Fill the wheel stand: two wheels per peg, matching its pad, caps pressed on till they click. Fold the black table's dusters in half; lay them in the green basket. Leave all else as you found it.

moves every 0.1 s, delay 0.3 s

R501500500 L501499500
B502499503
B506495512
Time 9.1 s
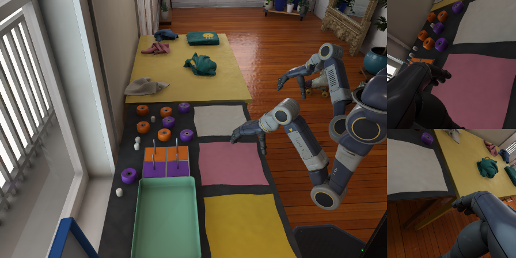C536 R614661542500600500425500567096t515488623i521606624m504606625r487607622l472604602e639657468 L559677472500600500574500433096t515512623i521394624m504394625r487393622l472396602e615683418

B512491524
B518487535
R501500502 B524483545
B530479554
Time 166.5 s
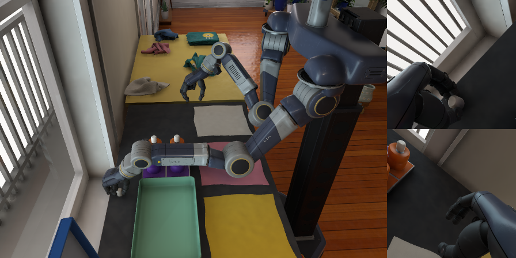C536 R507665538500600500400500497040t515519624i524574625m506574625r490540566l478539560e573660498 L438702440500600501598500478015t515470624i524439625m506441625r491460560l479460554e540658432

L501479500t500490497l500499498
L501473501
L501467501i499505498r499499499
L501465501
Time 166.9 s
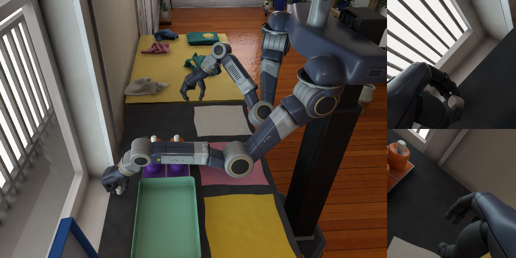C536 R507665538500600500400500497040t515519624i524574625m506574625r490540566l478539560e573660498 L438697440500600500598500478014t515470624i524439625m506441625r491459557l479460552e540657432

L501463501
L504465503t501489497r500498499l500499500
L511470510
L518478517
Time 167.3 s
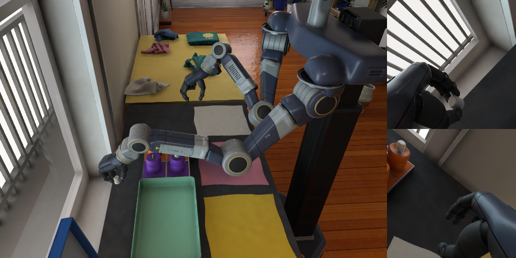C536 R507665538500600500400500497040t515519624i524574625m506574625r490540566l478539560e573660498 L438682440500600500598500478015t515470624i524439625m506441625r490459556l479459551e537654431

L524489522499501500500t501488497
L527498524t501487496i499506498m500506497
L528502525500502499500t501485496i499507498m500507497
L527503525t501484495i499508497
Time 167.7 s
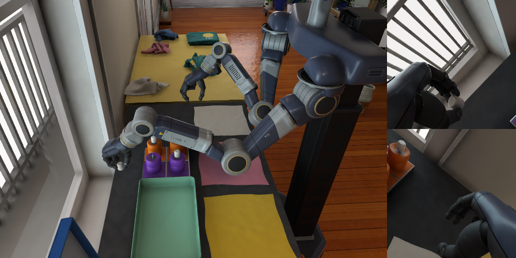C536 R507665538500600500400500497040t515519624i524574625m506574625r490540566l478539560e573660498 L445672446499600500597501478015t515470624i524439625m506441625r490457556l478458551e539656432

L527503526500502500500
L527502525
L524502522
L521502519501501499500
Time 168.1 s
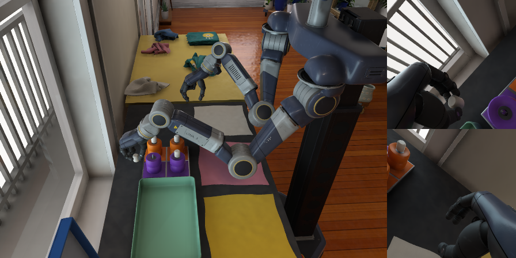C536 R507665539500600500400500497040t515519624i524574625m506574625r490540566l478539560e573660498 L458674457499600500597500475014t515469624i524440625m506441625r490457556l478458551e546664435

L515501514e506505500
L510500509
L506500504
hold
